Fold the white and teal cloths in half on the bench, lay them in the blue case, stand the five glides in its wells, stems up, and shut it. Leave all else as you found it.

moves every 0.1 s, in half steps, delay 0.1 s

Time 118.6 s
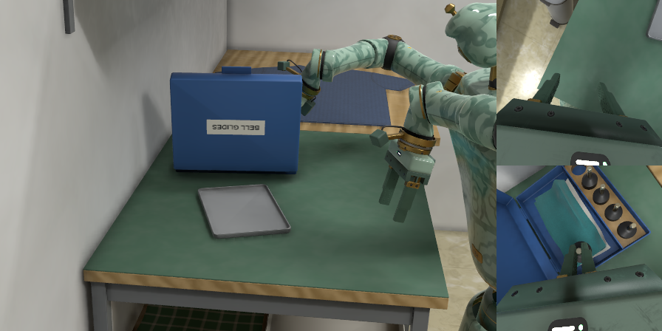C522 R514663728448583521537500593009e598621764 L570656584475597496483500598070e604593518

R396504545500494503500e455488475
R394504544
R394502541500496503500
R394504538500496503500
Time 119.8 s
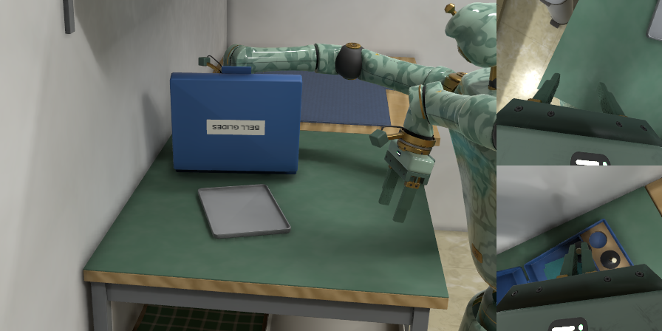C522 R467666745446582517531501595009e570621742 L570656584475597496483500599070e604593518

R499500504
R493502523
R491508545
R490512555
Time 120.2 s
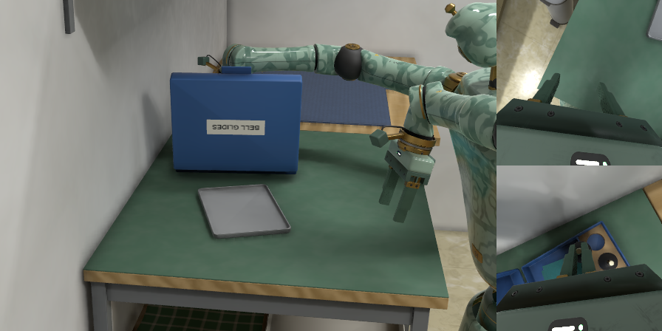C522 R466666748446582517531500595009e570622742 L570656584475597496483500598070e604593518

R490514552
R493520536
R499528517
R500528506502500501500
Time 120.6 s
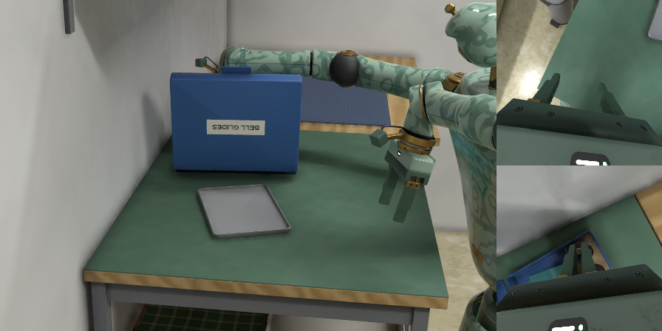C522 R465672757446582517531500595009e567626738 L570656584475597496483500598070e604593518

R502524501e502504501
R502514501
hold
hold
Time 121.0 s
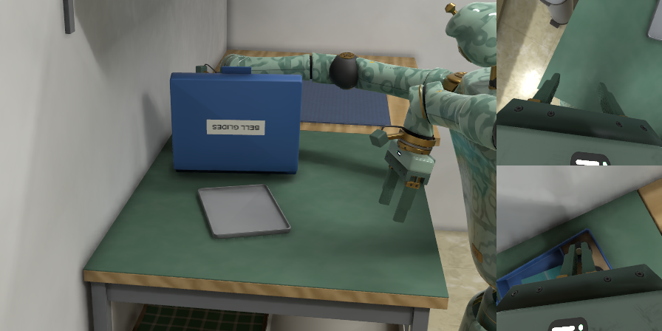C522 R465675757446582517531500595009e567627738 L570656584475597496483500598070e604593518

hold
R500502500 L499498492500516497497
R500506500500500500518 L497500482501530493494
L495500478501538490500
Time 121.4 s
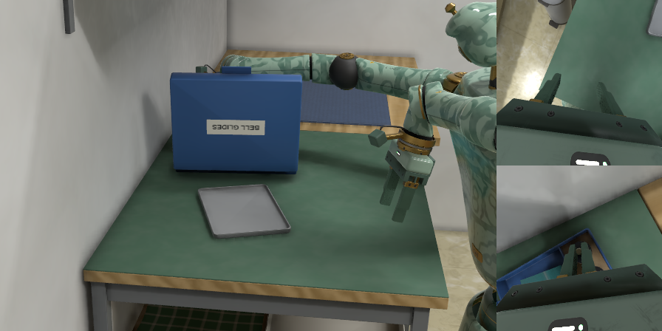C522 R465676758446582517531500595012e567627738 L570656583476597497490500599064e604594517

R501496498 L495500478499538489496
R503478500 L497498479498538490500
R504458498 L498500477499538492497
R518442489499498502500 L498500477499538492500
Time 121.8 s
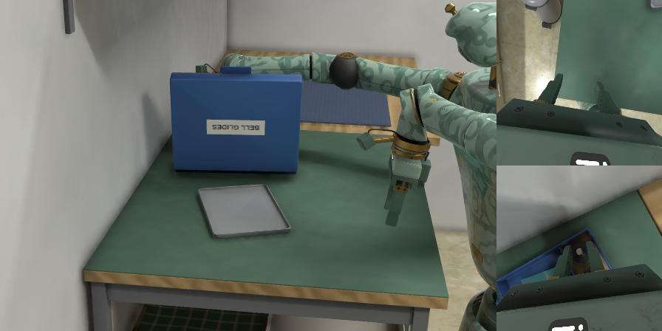C522 R465674757446582517531500595027e567627738 L569656578484599502517501598057e607601511

R539440478499496502500 L497500476497538492497
R565448466500494503500 L497500479495538490500
R586460452499492504500 L497500479495538490497
R595466444497490503500e588488572 L497500476495538490500
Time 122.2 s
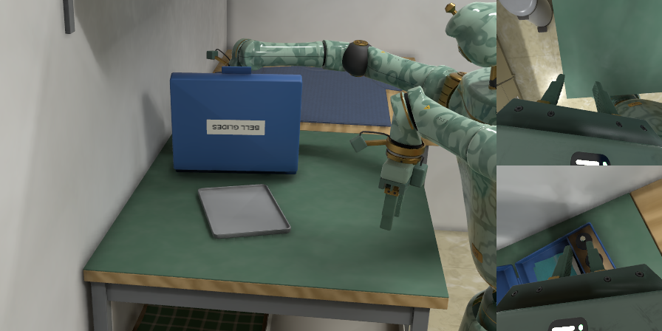C522 R474662752443581516528501596027e576621748 L568656574492600504544500590051e608605509

R596466443497488503500e581492559 L497498476495538493497
R595466441496488502500e575498548 L495498478494536495500
R596466440496488502503 L495500478492536494496
R594466439497490503500 L497500476492538494500
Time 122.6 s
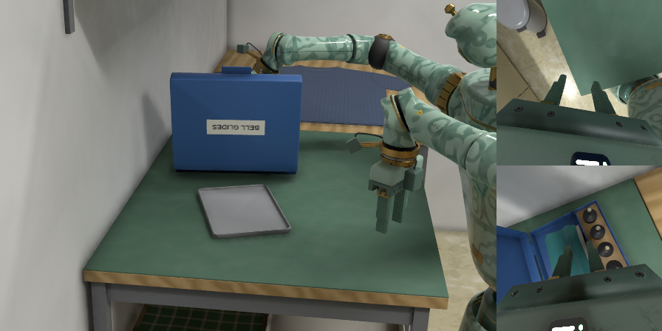C522 R494655740440579510520503598027e593619761 L567656569498600502566500575044e608608508

R590464437497490503500 L497500476492538494497
R589464436496490502500 L497500476491538495500
R588464433496488502500 L495500478491538495497
R588464431497488503500 L495500478491538495500
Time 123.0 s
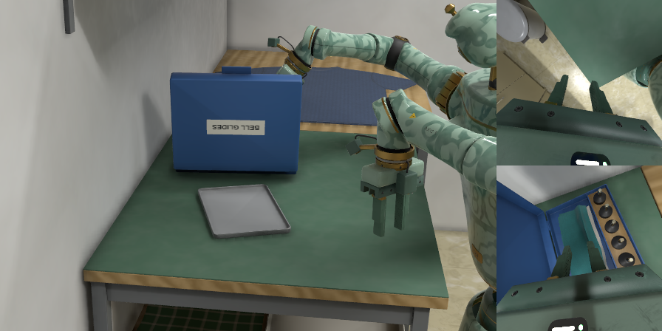C522 R512648728436577504513505599030e604622767 L566657564502600496585500553038e607609508

R585462428496488505500 L497500476491536495497
R580460424496488505500 L497500476490538497500
R576460420496488505503 L495498478488538498497
R567460412496488505500 L494498476490538499500
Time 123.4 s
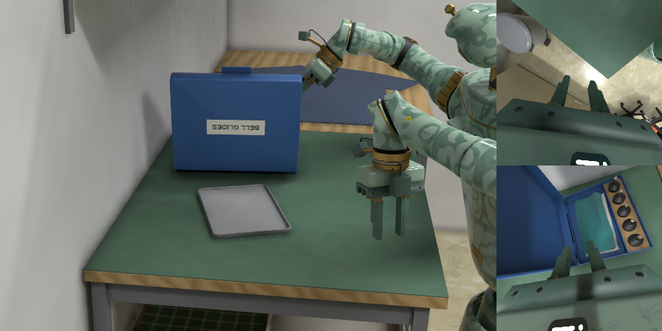C522 R529640713433574497505508600030e609622769 L565657559503599489596500529032e606610508

R556460406495488503500 L494500476490538499496
R537460398495490503500 L495500475490538499500
R522460390495490506500 L497500476490538499497
R512462387495488506500 L497500476492536501500
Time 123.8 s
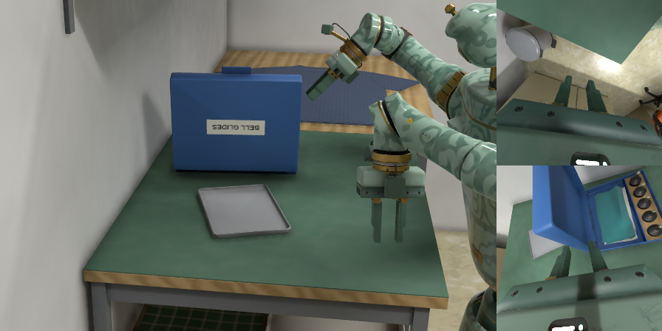C522 R539632693431571490497511599033e603615765 L564657554500598481600500501025e607611507

R507462387494488508503e440428441 L495500478490536502497
R501464388492488506500e444430434 L494500476490538502500
R498464385492490506500 L494500476490538502497
R494466384491490508500 L495500478490538502500
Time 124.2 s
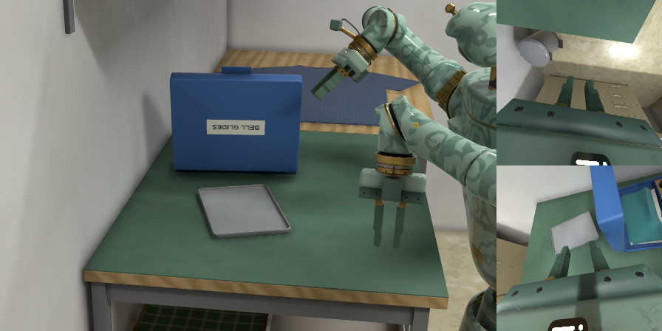C522 R540624670429568482489515598036e590600753 L562657549493597476597500474019e608614506

R491468384492488509500 L495500478490538505497
R487470386494488508500 L495500478490538505500
R485472385492486506500 L494498476492538506497
R481474384492486506500 L494498476492538506500
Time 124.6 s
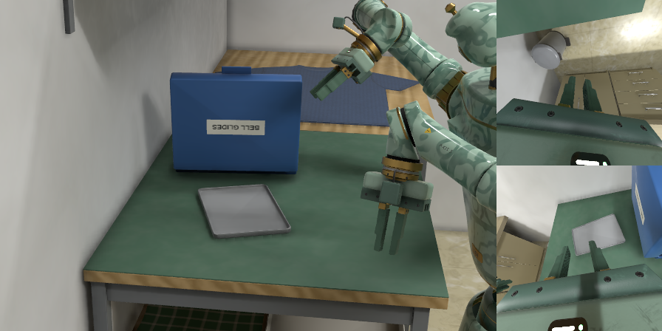C522 R538618643427562472480519596036e577589732 L561657544482594472584500446013e613619502

R479476385493486505500 L495500478492538506497
R479476385493486505500 L494500479492538506500
R478476384493486505500 L494500479494538508500
R477476386493486505500e475500413 L494498479495538509500
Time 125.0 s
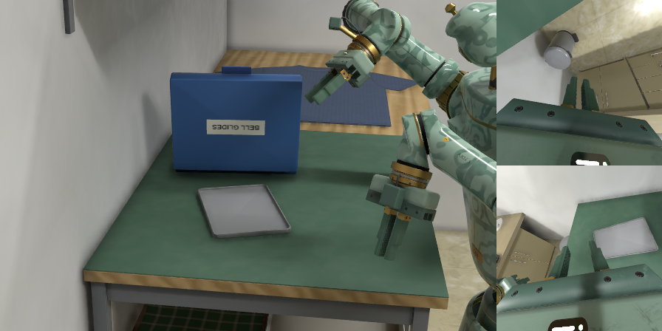C522 R533613620428559463470522593036e569587713 L559657539470592474566500425010e620625499

R477476386493484505500e480504412 L495498478495538509496
R477476388493484505500 L495498478495538509500
R475478387493484505500 L494500479495538509495
R475478384493486505500 L494498479495538509500
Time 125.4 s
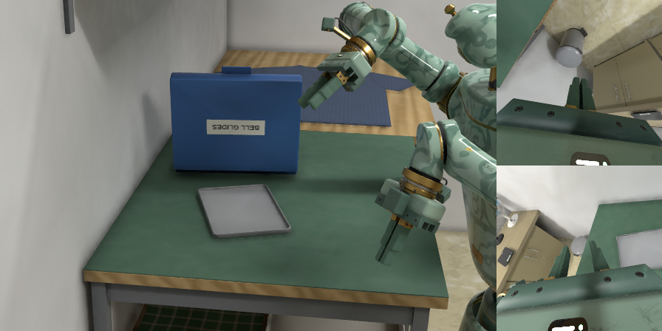C522 R528609596432556454460524589036e565588694 L558657534458589480543500410000e630628496

R477478386493486505500 L496498480495536509500
R477478391493486505500 L498498487498524506500
R478480400493486505500
R480484415495488503500 L500498500
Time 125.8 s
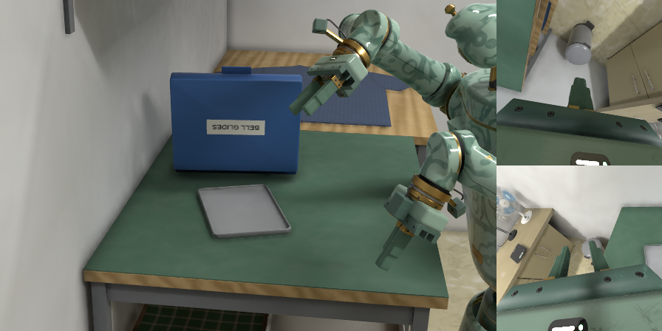C522 R524605576435554447453526584036e565592679 L557657532452587486527500404000e637629496

R483486430495490503500
R490490460
hold
hold
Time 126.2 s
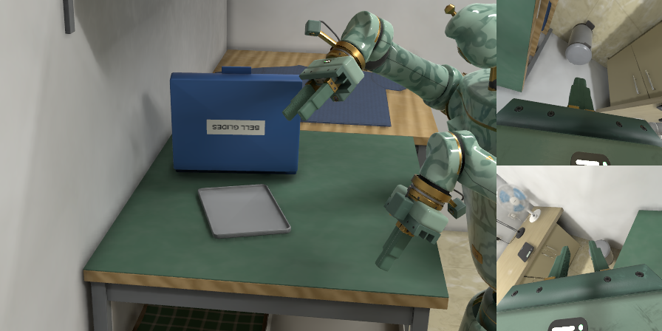C522 R522603564437552442448527581036e567595665 L557657531452587486527500404000e638629496

hold
hold
hold
B501499497
B502495487
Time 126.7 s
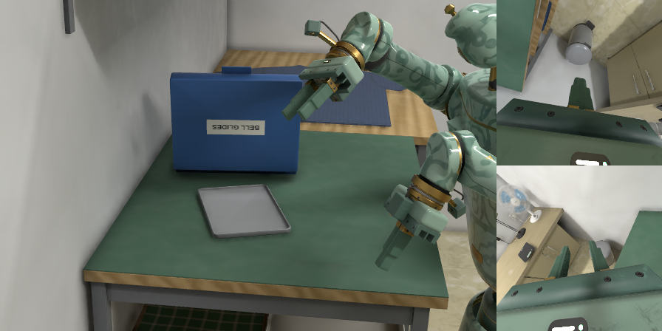C522 R522603564437551442448527581036e567596666 L557657532452587486527500404000e637629496

B504490473
B505484460
R499498504 B507479448
B508475437
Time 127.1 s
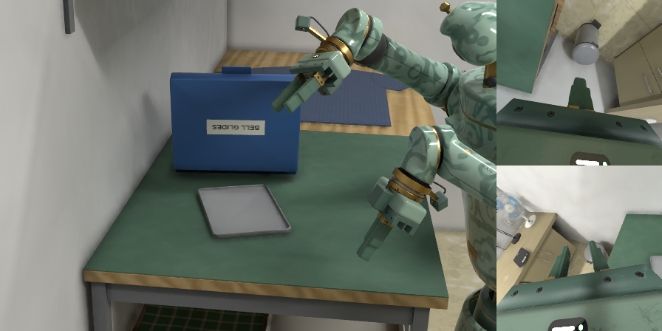C522 R513603582432551448455527585036e568596683 L546657547451587491519500402000e620629506

B509472429
B509470424
B510468422
B510469423
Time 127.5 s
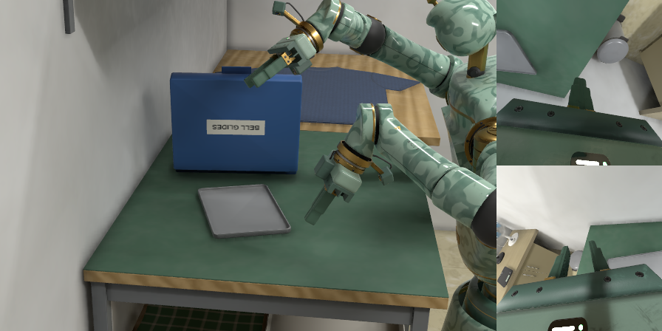C522 R502603621424551460471527592036e573596707 L528657581450587499501500400000e596629525

B509471427
B508473433
B508477442
B507481454
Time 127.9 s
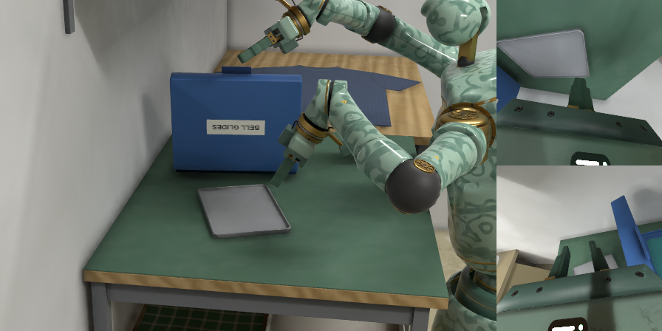C522 R498603670417551477491528596036e585596738 L515657624451587510480500402000e570629555

B505487467
B502493482
L503500497502500501500
L501500496
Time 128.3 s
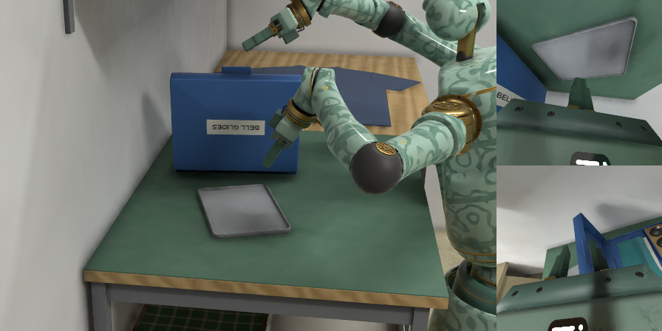C522 R500603693415551486500528596036e593596752 L512657646452587514470499405000e559629572

hold
hold
hold
hold
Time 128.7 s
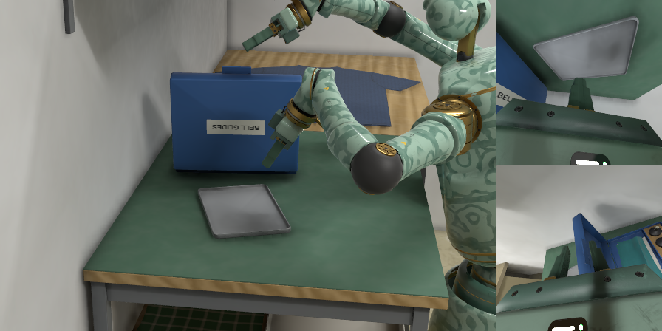C522 R500603693415551486501527596036e594596753 L512657646452586515470500405000e560629572

R494514495
R487530491
R483540489
R483538489
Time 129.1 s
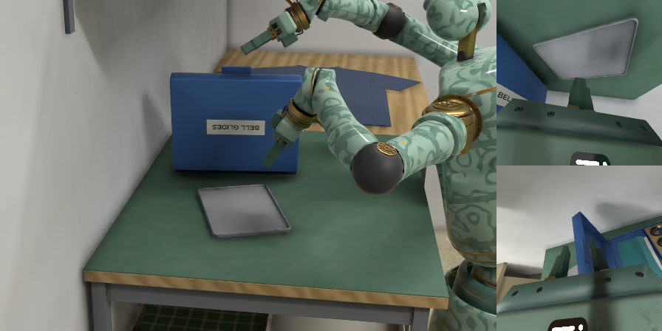C522 R498606692415551486501527596036e593597752 L512657646452586515470500405000e560629572

R485538490
R484534494500500500486
R490522512
R498506533499500502488
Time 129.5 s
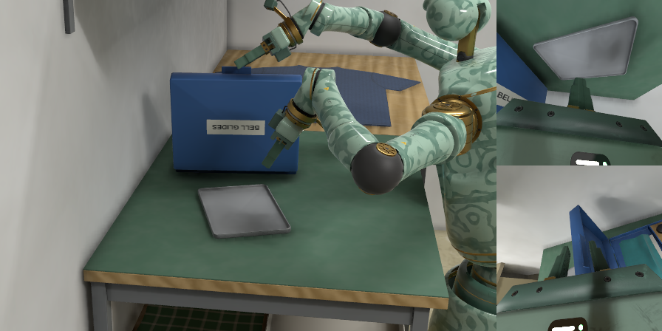C522 R494615690415551486501527596022e590603750 L512657646452586515470500405000e560629571

R503498552
R502498565496500499500
R502500575493500499500
R501504582493500499497e515512568
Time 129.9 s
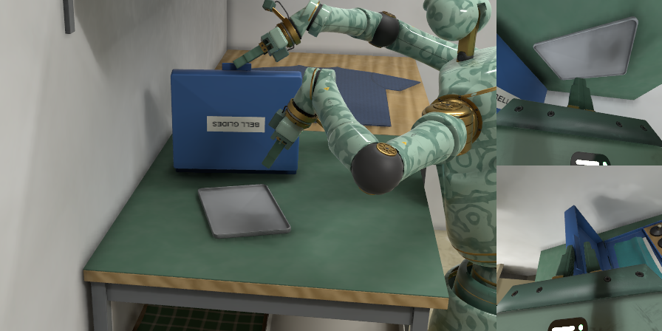C522 R494615699415551485500529596019e591603758 L512657646452586515470500405000e560629571

R503508586492500501500e522514573
R503512586490500499514
R501516585483500499500
R502518581476500498540
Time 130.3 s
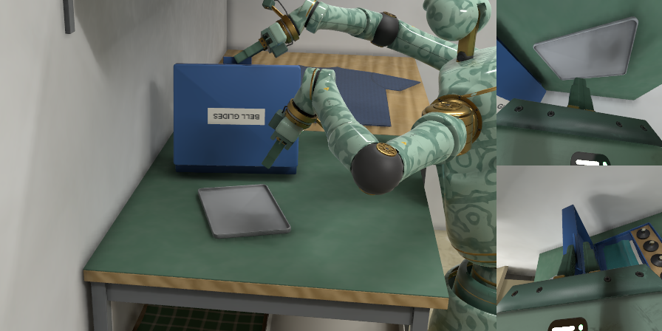C522 R494617719415550481500536593030e596609776 L512657646452586515470500405000e560629571

R502518572469498497535
R501516564464496496531
R501524561463496494500
R502534562465496494504
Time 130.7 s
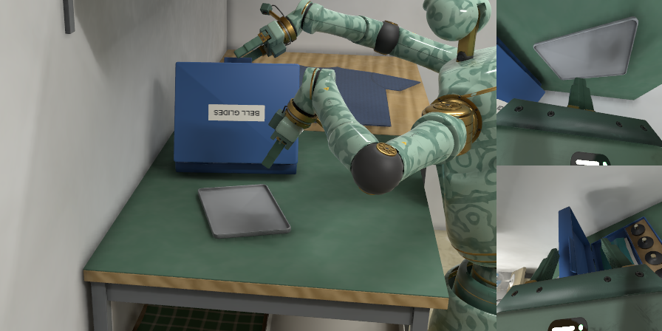C522 R494621733417546468500557582091e601618788 L512657646452586515470500405000e560629571

R502546565473496495500
R502554562483496496500
R502562557490496497500
R501568551494496498500
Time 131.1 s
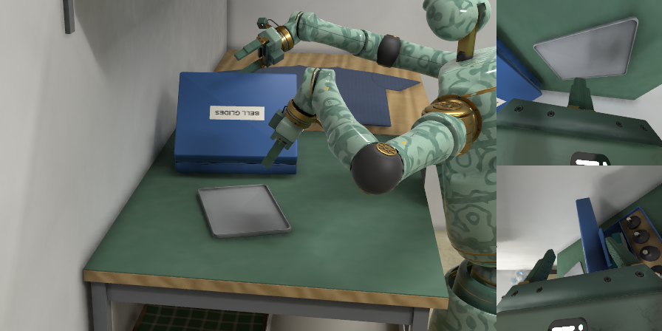C522 R495631747420543459500570571096e605630794 L512657646452586515470500405000e560629571

R501570545495496496500e512540513
R502570541498496496500
R501566533498496496500
R502564525497498497500
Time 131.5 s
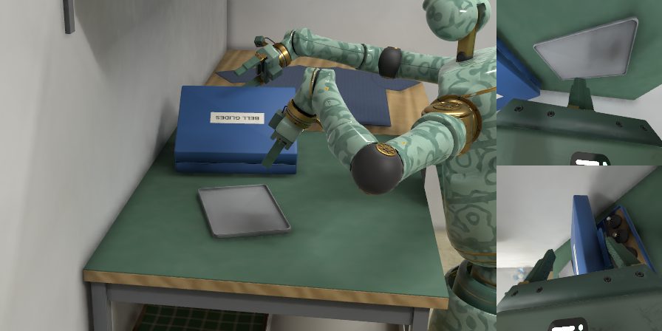C522 R494644755422543455500572569096e607637796 L512657646452587515470500405000e560629572

R502558520
R503554515497498500500
R501548511
R501546508498500499500
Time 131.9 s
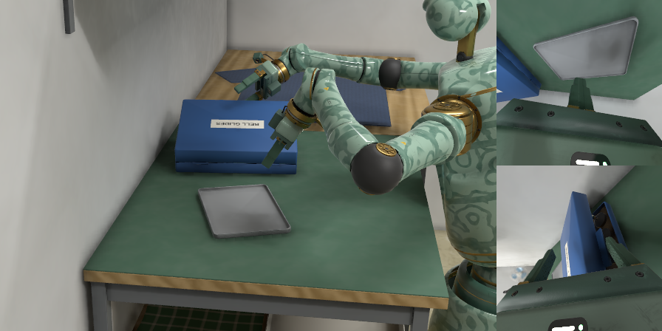C522 R495658760423543453500574568096e608647796 L512657646452586515470500405000e560629572

R500540506
R502536504
R503534503
R503530505 L497498503
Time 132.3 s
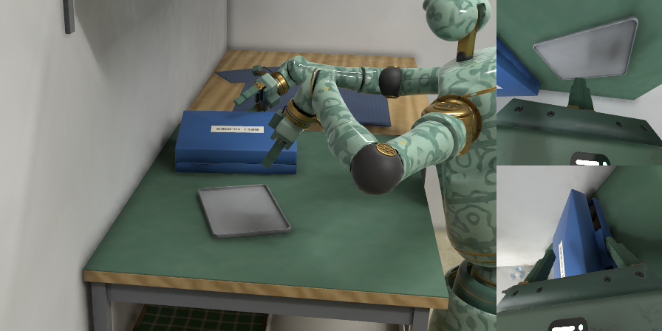C522 R494667761423543453500574567096e609651795 L512657646452586515470500405000e560629572

R509518518e509506505 L483498520500502503500
R518500534500500500493e517496517 L463498540502502504500
R539476541510500501500e533480539 L444498563503504505500
R560462535523498498487 L431498575502506507500
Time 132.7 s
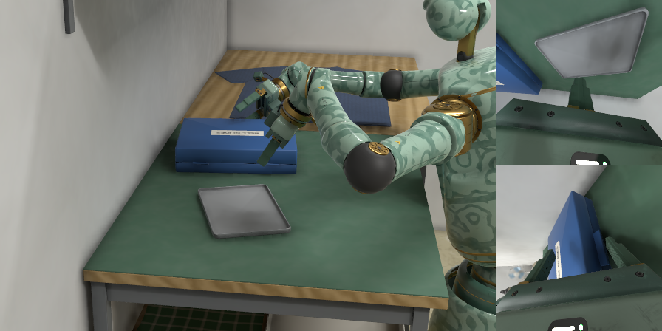C522 R497669766423544453501573568089e613651799 L506657652451586516469500405000e552630578

R574450524531500498500 L426498581502506510500
R583448513535500496482 L423498581502506510500
R589456500536502494500 L423500581505506510500
R591470488536504494479 L422502583505506510500
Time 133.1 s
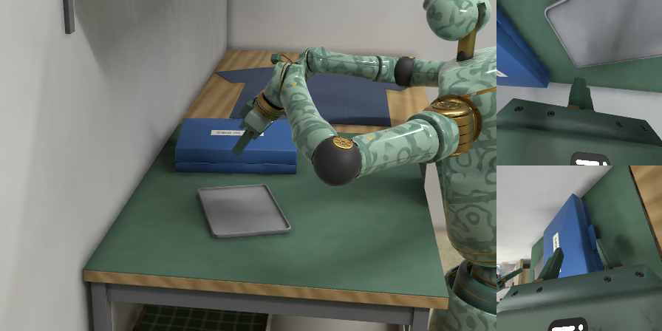C522 R510661771423552462501559581059e622643807 L493657666448583519466500406000e542632590

R592480478538506493500 L423504584505506510500
R591488473538506493482 L423506584504506511500
R588498465538506493500 L423510581504504511500
R583508461536506491489 L423512581505504510500
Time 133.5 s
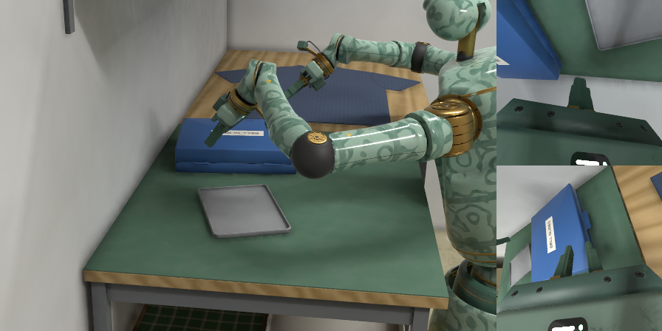C522 R531656767425564484507533594020e634633814 L474659685444580523461500408000e532637611

R573520457535506493500 L425512578505506510500e481508584
R563528457533504492491 L431510572505506510500
R552530460529504493500 L441508563503504508500
R541526467524504494500 L453506552503504508500
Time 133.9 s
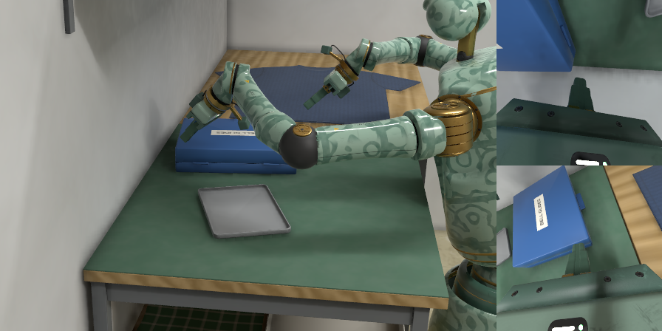C522 R544660759427568500511512599000e632630814 L461661699442577527458500409000e530638625

R525514480515502497500 L473502529
L489498509
hold
hold
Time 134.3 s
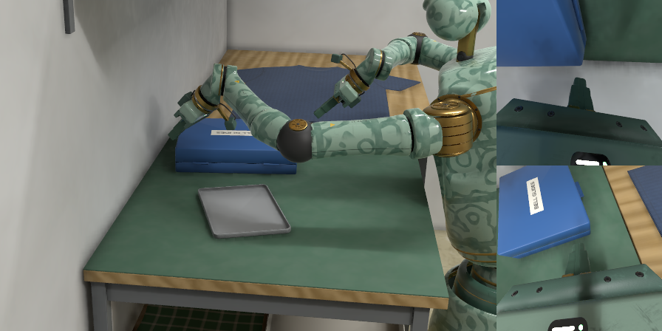C522 R550663755428569510513500599000e628628811 L454663706440575529457500410000e529638634

hold
hold
R501498498
L502496501
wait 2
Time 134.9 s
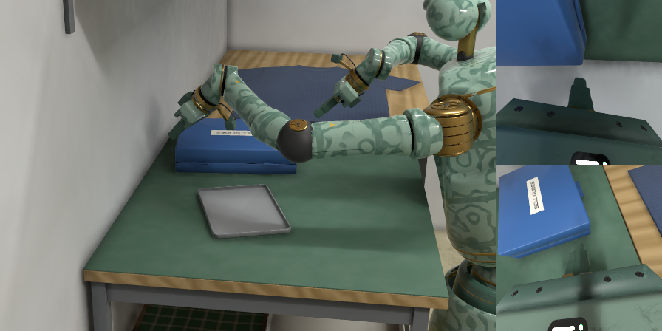C522 R550663755429569509513500599000e628628811 L454663706440574529457500410000e529638634

hold
R483518501 L484518507
R462538504 L469540515
R452550507 L459554520
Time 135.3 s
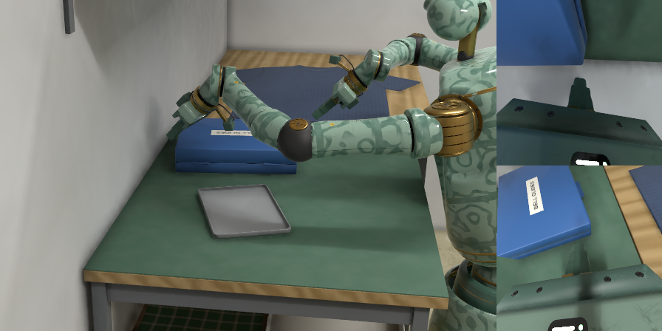C522 R547666755429569509513500599000e627629811 L452665707440574529457500410000e529638635

R454544508 L464548517
R458528506 L489528509
R461514509500502500500 L514514499
R468504520500504500500 L529504478
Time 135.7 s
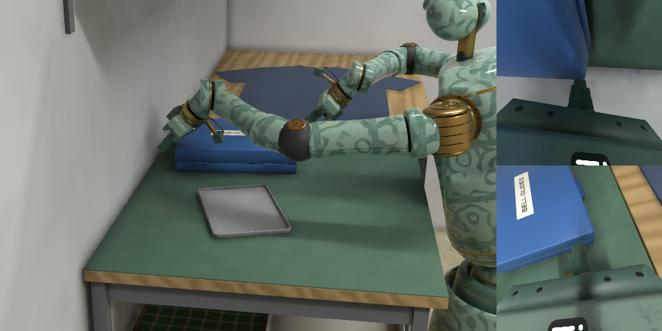C522 R537674756429570509513500599000e623635809 L447673711440574529457500410000e530641643

R473500535500506500500 L534502460500498500500
R469498542500506503500 L538500456
R468498544500506503500 L545500457
R465498541499508502500 L551500459498500499500
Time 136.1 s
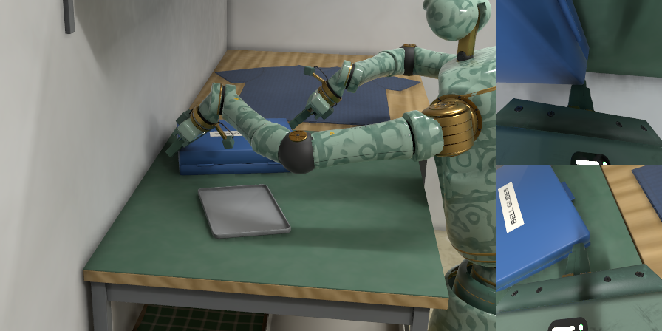C522 R532674763429570512517500599000e622636808 L454674703439574528458500409000e530644632

R465496538500508500500 L551502462
R462496536502508501500 L551502465500498497500
R459496536500508503500e484494491 L553502466e510496445
R456496533500508503500 L554502467e512494449
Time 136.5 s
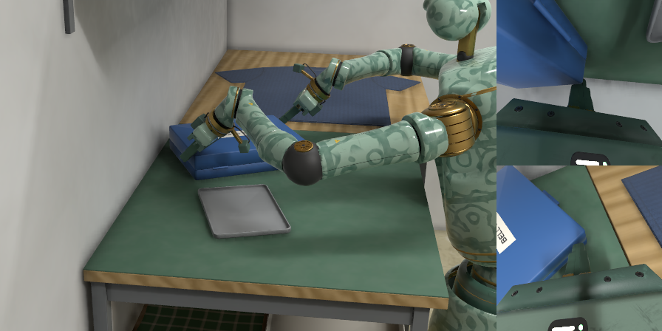C522 R524674771431570516522500598000e621636807 L463673695438574527459500409000e532645619

R453496531502508501500 L554502470e513496454
R450498525502508501500 L553502474498498499500
R448498524500508503500 L554504477
R445498521499508502500 L550502482
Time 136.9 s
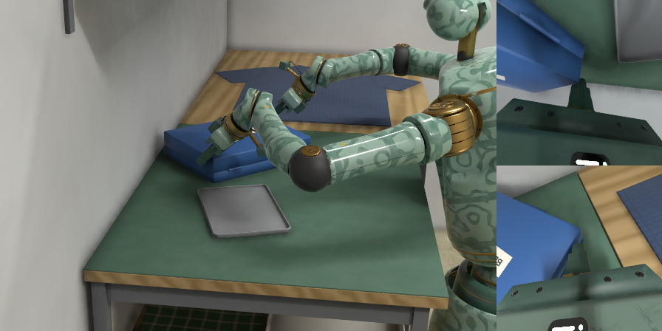C522 R514674777431570520527500596000e616635804 L474673689438574527460500408000e534644609

R443498517500506500500 L547502485
R441498513502506501500 L542502491
R444498510500506503500 L538502496500498497500
R444498507500506503500 L535502499
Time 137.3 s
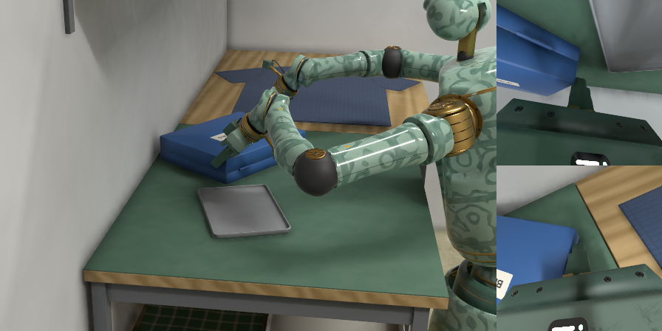C522 R503674781433570523532500595000e608635797 L483673687438574526460500408000e536644604

R442498506500506503500 L534502500
R446496504 L530502502500500500500
R448496503500504500500 L527500505
R448496503499506502500 L525498508
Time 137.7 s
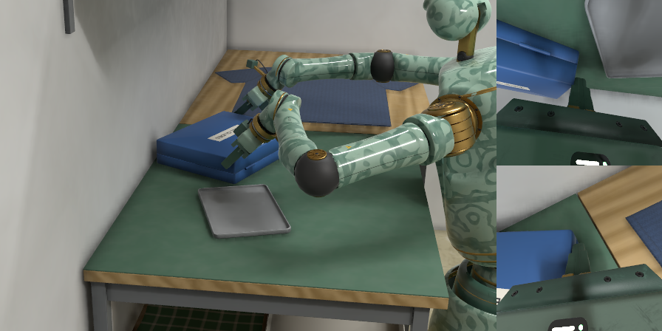C522 R490674782434570526536500593000e597636784 L489674687438574526462500408000e537644602

R455494504500504503510 L522496505500500500510
R484484510500502503507 L515486489500500500507
R514468514500500503514 L509468474501500498519
R545446509 L520442462
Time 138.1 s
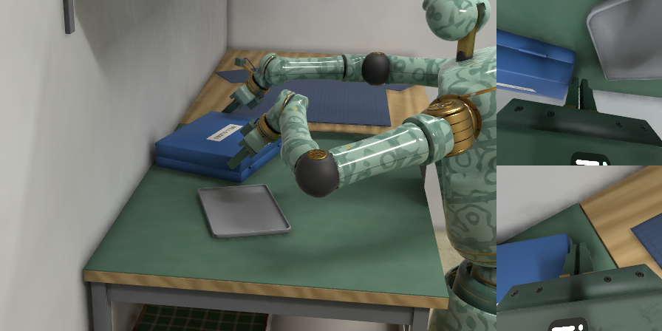C522 R485673784434570527538500592009e593635777 L492673686438574526462500408006e537643601

R561432502500500500512 L536428457500500500512
R566428496 L543426458
R561434497500500500509e541462551 L540430463498500499509
R552444497 L533440468
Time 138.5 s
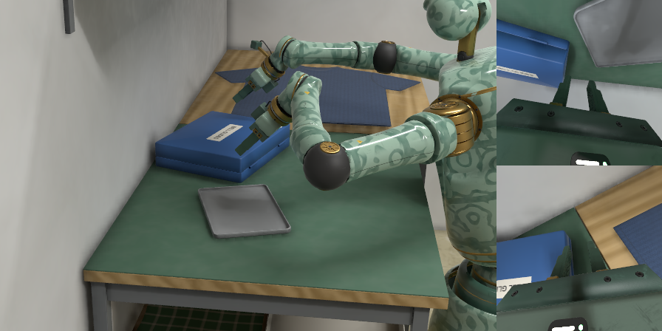C522 R496660785433569527538500592040e601630790 L499659677438574526462500408040e540637594

R545452496 L529450472
R527470496 L519470484
hold
R502500501 L500498500
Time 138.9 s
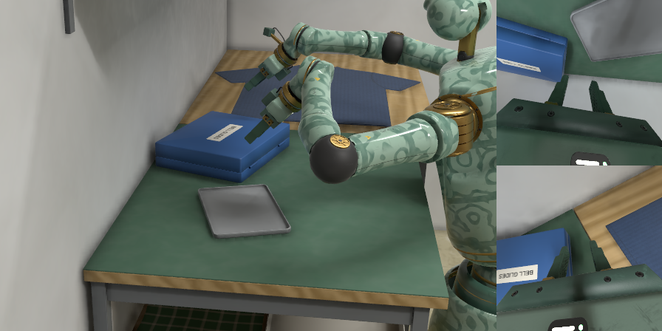C522 R503652784433569527538500592040e607624796 L504650673438574526461500408040e542632590

hold
hold
hold
R503498500
R504498501
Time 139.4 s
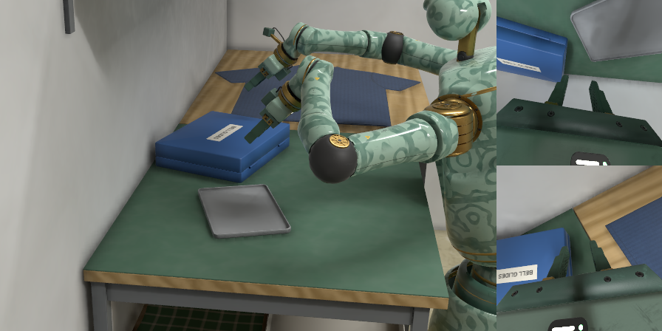C522 R504652785434570527538500592040e607624796 L504650673439575526462500408040e542631590

hold
R502498501
hold
hold
